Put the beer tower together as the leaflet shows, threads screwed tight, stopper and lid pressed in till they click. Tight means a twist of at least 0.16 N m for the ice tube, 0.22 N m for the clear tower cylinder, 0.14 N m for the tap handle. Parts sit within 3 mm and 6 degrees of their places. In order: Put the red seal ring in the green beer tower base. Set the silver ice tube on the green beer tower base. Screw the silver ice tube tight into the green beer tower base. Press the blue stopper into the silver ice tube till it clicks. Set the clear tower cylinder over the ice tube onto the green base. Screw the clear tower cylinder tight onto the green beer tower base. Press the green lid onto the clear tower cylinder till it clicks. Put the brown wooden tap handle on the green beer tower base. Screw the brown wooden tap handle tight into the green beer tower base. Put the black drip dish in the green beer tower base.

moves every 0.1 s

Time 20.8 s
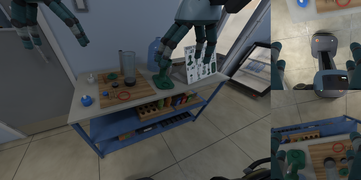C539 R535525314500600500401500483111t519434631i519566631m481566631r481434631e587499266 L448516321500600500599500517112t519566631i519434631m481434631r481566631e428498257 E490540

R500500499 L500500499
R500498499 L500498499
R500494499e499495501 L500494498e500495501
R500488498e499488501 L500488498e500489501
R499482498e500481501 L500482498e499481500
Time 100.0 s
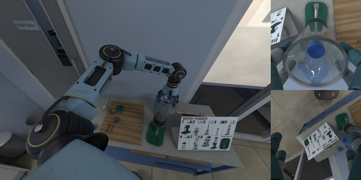C542 R588524255500600500425500567111t519434631i519566631m481566631r481434631e583498184 L551613345500600500406500535074t519545631i519454632m481454631r481545632e477540336 E541542

L499500499i502531497m502532496r502469496
L499502499i502531497m502532496r502469496
L499503499i502531497m502532496r502469496
L499504499i502531497m502532496r502470496
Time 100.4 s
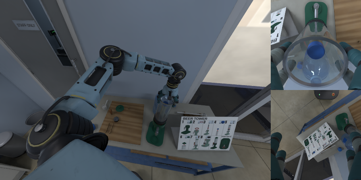C542 R588524255500600500425500567111t519434631i519566631m481566631r481434631e583498184 L551614345500600500406500535074t519545631i519454632m481454631r481545632e477541336 E541542

L499504499i502531497m502532496r502470496
L499505499i502531497m502532496r502469496
L499504499i503531497m502532496r502469496
L499504499t498479499i503531497m503532496r503469496
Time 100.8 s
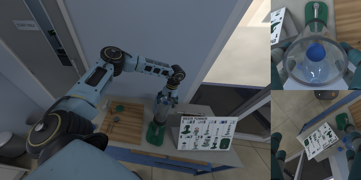C542 R588524255500600500425500567111t519434631i519566631m481566631r481434631e583498184 L551616345500600500406500535074t519545631i519454632m481454631r481545632e477542336 E541542

L499504499i503531497m503532496r503470496
L499504499i503531496m503532495r503470495
Li503530496m503532495r503469495
L500502500i503530496m503532495r503470495
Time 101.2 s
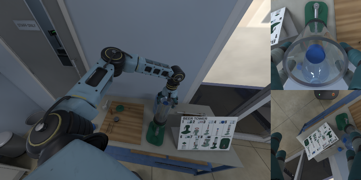C541 R588524255500600500425500567111t519434631i519566631m481566631r481434631e584498184 L552617346500600500406500535075t519545631i519454632m481454631r481545631e478543337 E541542

Li503530497m503532496r503470496
L500499500i503530497m503532496r503469496
Li503530497m503532496r503469496
Li503530497m503532496r503469496
Li503530497m503532496r503469496
Li503530497m503532496r503469496
Li503530497m503532496r503469496
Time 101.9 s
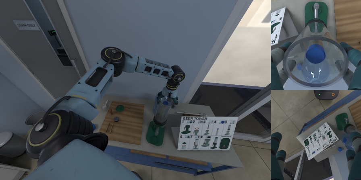C541 R588524255500600500425500567111t519434631i519566631m481566631r481434631e584498184 L551617345500600500406500535075t519545631i519454632m481454631r481545631e478542336 E541542

Li503530497m503532496r503469496
L500499500501515500500i503530497m503532496r503469496
L500500500501539500500i503530497m503532496r503469496
L500500500501560500500i503530497m503532496r503469496
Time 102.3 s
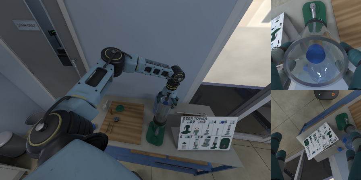C541 R588524255500600500425500567111t519434631i519566631m481566631r481434631e584498184 L551617345500600500418500557075t519545631i519454632m481454631r481545631e478543337 E541542

L500500500500570500500i503530497m503532496r503469496
L500500500500573500500i503530497m503532496r503469496
L500500499500573500500i503530497m503532496r503469496
L500500499501573500500i503530497m503532496r503469496
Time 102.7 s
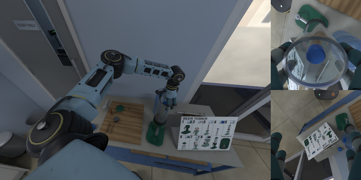C541 R588524255500600500425500567111t519434631i519566631m481566631r481434631e584498184 L552617345500600500478500598075t519545631i519454632m481454631r481545631e477545337 E541542

L500500499501573500500i503530497m503532496r503469496e501502500
L500500499500573499500i503530497m503532496r503469496
L499500499500573500500i503531497m503532496r503470496
L499500500500573499500i503531497m503532496r503470496
